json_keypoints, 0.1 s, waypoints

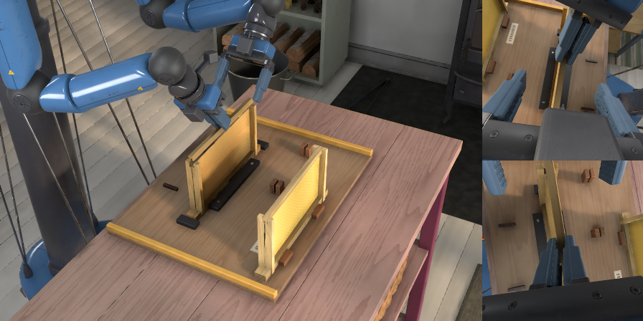R 448 -47 186, 28 46 -84, 96 -13 25, 10. L 459 25 227, -9 -71 -70, -99 13 -1, 94. Base. Camera 972 -1152 1028, -31 72 -62, 93 37 -3
{"right": {"points": [415.0, -102.3, 287.6, 434.1, -45.4, 182.6, 462.7, -49.3, 189.9]}, "left": {"points": [470.1, 109.3, 311.7, 402.8, 32.2, 227.2, 515.7, 17.0, 227.8]}, "base": [0.0, 0.0, 0.000]}

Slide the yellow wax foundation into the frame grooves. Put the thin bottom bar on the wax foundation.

{"right": {"points": [415.5, -102.0, 287.6, 438.8, -46.0, 183.6, 458.1, -48.6, 188.4]}, "left": {"points": [471.3, 109.1, 311.5, 403.2, 32.3, 227.1, 516.1, 16.8, 227.1]}, "base": [-0.7, -0.7, -0.001]}
